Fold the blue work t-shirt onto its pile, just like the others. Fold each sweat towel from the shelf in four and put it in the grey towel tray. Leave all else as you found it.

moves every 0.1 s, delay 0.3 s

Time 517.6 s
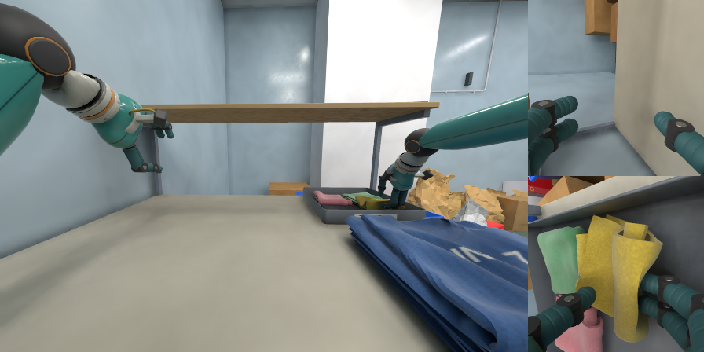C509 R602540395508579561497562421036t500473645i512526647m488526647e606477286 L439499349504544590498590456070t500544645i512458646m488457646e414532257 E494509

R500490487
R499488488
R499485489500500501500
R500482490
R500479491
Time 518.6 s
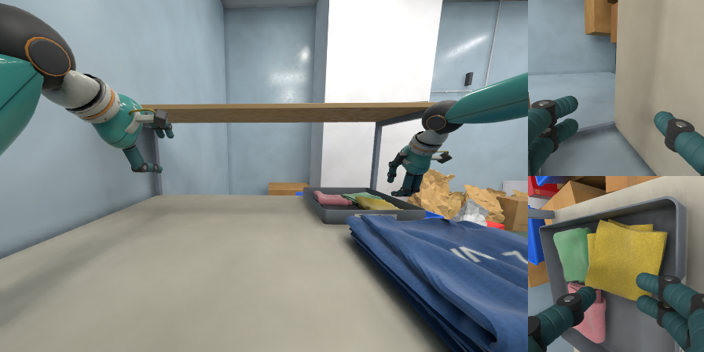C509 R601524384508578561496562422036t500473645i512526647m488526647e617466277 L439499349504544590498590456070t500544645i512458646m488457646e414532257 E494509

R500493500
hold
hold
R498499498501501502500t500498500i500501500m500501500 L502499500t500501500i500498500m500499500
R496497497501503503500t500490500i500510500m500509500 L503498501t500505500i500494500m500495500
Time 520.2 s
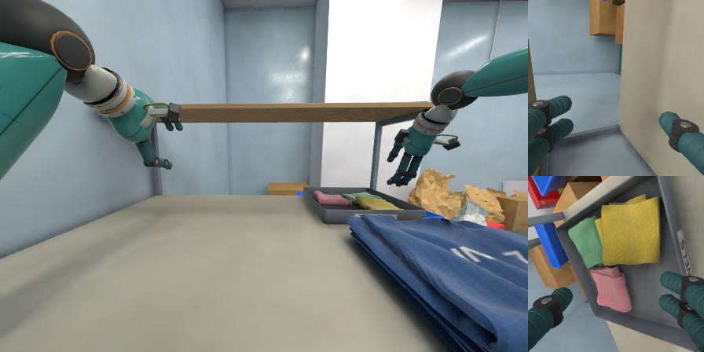C509 R593511378502573568463564432080t500451646i512548647m488548647e622460270 L446495351504541591499591459079t500549645i512452646m488453646e418531261 E494509

R487490493505510513500 L511494503501500499500
R487490494505510513500 L511493503502499499500
R487490495504510513500 L511493503
R487490495504510513500 L511494503501500500500
R487490495503509514500 L511494503502500500500
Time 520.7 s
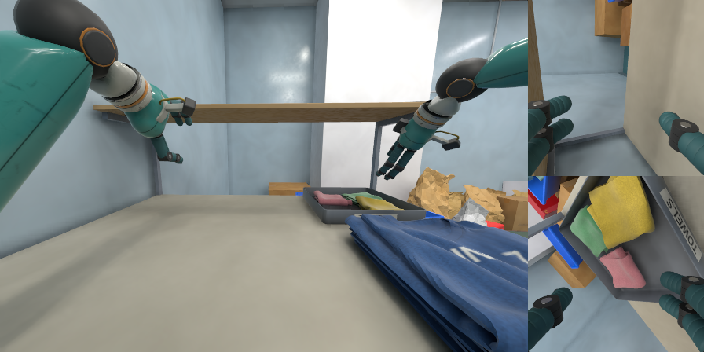C509 R586506375499568574440558445080t500451646i512548647m488548647e624459266 L451492353503538592500592462079t500549645i512452646m488453646e422529264 E494509

R487490496503508515500 L511494502
R488490496503508515500 L511494502502499500500e504495505
R488491496502507515500 L511494503
R488491496502507515500 L510493503502500499500
R487490496502508515500 L511494503
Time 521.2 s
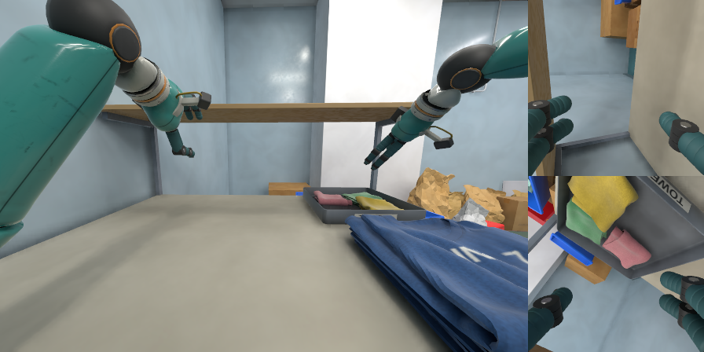C509 R579500372495561579416540463080t500451646i512548647m488548647e625459265 L458488354502535594501594465079t500549645i512452646m488453646e426527267 E494509

R487490496503508515500 L511494503501500500500
R487491496503507515500 L511493503502499500500
R488491497502507515500 L511494503
R488490497502507515500e499498501 L511494503502500500500
R488491497502508516500 L511493503
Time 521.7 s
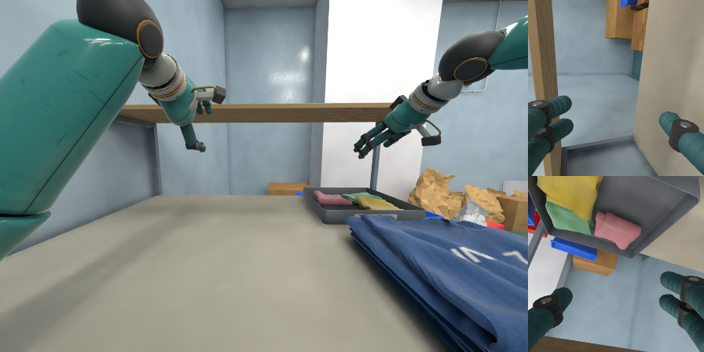C509 R574498373490556582405518476080t500451646i512548647m488548647e627462266 L464487359502533594501594467079t500549645i512452646m488453646e431527274 E494509

R488490497503508515500 L511494503502499499500
R488491498503507515500 L511494503
R488491498503507515500 L511494503501500500500
R489491498502508515500 L511493503502500500500
R488490499502508515500 L510494503
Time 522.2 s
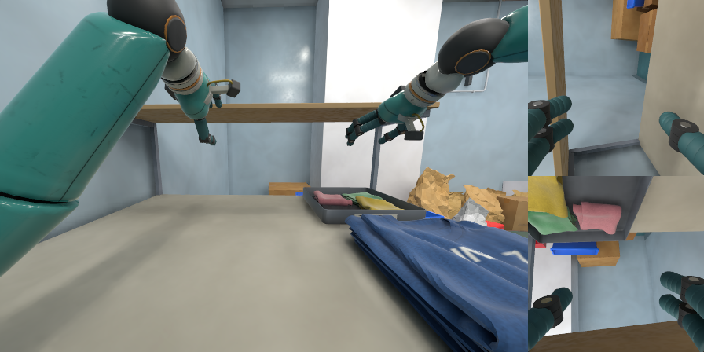C509 R566490368487549586401491490080t500451646i512548647m488548647e626460264 L469481357501530596503595470079t500549645i512452646m488453646e434523272 E494509

R489490500502507515500 L511494503502499500500
R489490500502506516500 L512494503
R490491500501506516500 L511494503502500500500
R490491501501505516500 L510493503
R490490502501504516500 L511493503502499499500
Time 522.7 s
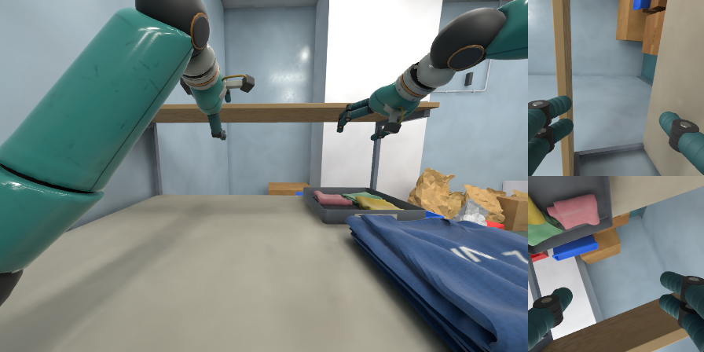C509 R559484368486541590408460503080t500451646i512548647m488548647e625463266 L476477359500527596503596473079t500549645i512452646m488453646e439520275 E494509

R490490503500503517500 L511494503
R491490504500503517500 L511494502501500500500
R491489504500503517500 L511494502502500500500
R491490505500503516500 L511494503
R492491506500503516500 L511494503502499500500
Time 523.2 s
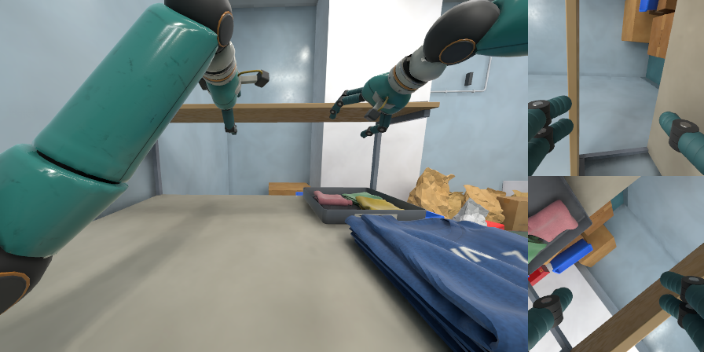C509 R554479369481536591423436509080t500451646i512548647m488548647e623466269 L481474361499524597504597476079t500549645i512452646m488453646e443517276 E494509

R492490506501504517500e494506507 L511493503
R492490506501504517500 L511494503501500499500
R491489507500503516500 L511494503502500499500
R492492508500503515500 L510495503
R493491508501503514500 L509494503501500500500
